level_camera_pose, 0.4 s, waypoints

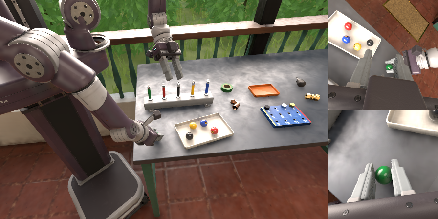R -56 566 462, 37 76 54, 72 13 -68, 30. L 22 349 557, 26 67 -70, -79 -27 -55, 41. Camera 588, -3 68 73, 100 4 0
R486641366537576554572513432030 L506587389526567430421473445041

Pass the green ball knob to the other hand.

R489614364540575552564518426020 L507580392524554419414473457041
